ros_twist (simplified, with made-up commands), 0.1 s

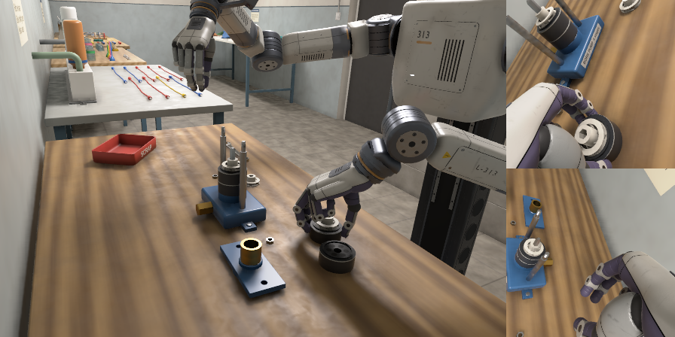R 660 -212 995, 0 1 -100, 74 67 1, 25, tips 15 27 124, 23 67 125, 6 67 126, -10 40 66, -22 39 60. L 578 126 782, 0 0 -100, -60 80 0, 50, tips 15 -15 124, 24 -80 125, 5 -79 125, -10 -43 56, -22 -41 51. Base. Camera 1021 542 1136, -51 -77 -38, -84 55 3

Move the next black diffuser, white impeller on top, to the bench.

right_twist: {linear: {x: 0.000, y: 0.000, z: 0.000}, angular: {x: 0.00, y: 0.00, z: 0.00}}
right_gripper: {position: 0.025}
right_thumb: {thumb_x: 0.000, thumb_y: 0.000, thumb_z: 0.000}
right_index: {index_x: 0.000, index_y: 0.000, index_z: 0.000}
right_middle: {middle_x: 0.000, middle_y: 0.000, middle_z: 0.000}
right_ring: {ring_x: 0.000, ring_y: 0.000, ring_z: 0.000}
right_little: {little_x: 0.000, little_y: 0.000, little_z: 0.000}
left_twist: {linear: {x: 0.000, y: 0.000, z: 0.000}, angular: {x: 0.00, y: 0.00, z: 0.00}}
left_gripper: {position: 0.035}
left_thumb: {thumb_x: -0.009, thumb_y: 0.086, thumb_z: 0.037}
left_index: {index_x: 0.003, index_y: -0.047, index_z: 0.011}
left_middle: {middle_x: 0.005, middle_y: -0.040, middle_z: 0.012}
left_ring: {ring_x: 0.000, ring_y: 0.000, ring_z: 0.000}
left_little: {little_x: 0.000, little_y: 0.000, little_z: 0.000}
cmd_vel: {linear: {x: 0.000, y: 0.000}, angular: {z: 0.00}}
